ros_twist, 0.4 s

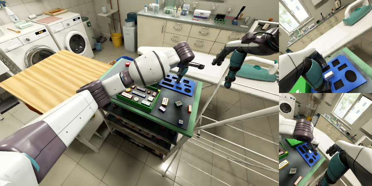R 606 -283 277, 0 0 -100, 100 0 0, 119, tips 21 -14 152, 30 130 154, 6 130 155. L 778 -177 79, -1 0 -100, -95 32 1, 51, tips 21 -22 153, 30 -93 155, 6 -94 154. Camera 194 10 575, 64 9 -77, 14 -99 0

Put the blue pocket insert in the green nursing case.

right_twist: {linear: {x: 0.000, y: 0.000, z: 0.000}, angular: {x: 0.00, y: 0.00, z: 0.00}}
right_gripper: {position: 0.119}
right_thumb: {thumb_x: 0.000, thumb_y: 0.000, thumb_z: 0.000}
right_index: {index_x: 0.000, index_y: 0.000, index_z: 0.000}
right_middle: {middle_x: 0.000, middle_y: 0.000, middle_z: 0.000}
left_twist: {linear: {x: 0.001, y: -0.004, z: -0.002}, angular: {x: 0.00, y: 0.00, z: 0.00}}
left_gripper: {position: 0.051}
left_thumb: {thumb_x: 0.000, thumb_y: 0.003, thumb_z: 0.000}
left_index: {index_x: 0.000, index_y: -0.005, index_z: 0.000}
left_middle: {middle_x: 0.000, middle_y: 0.000, middle_z: 0.000}
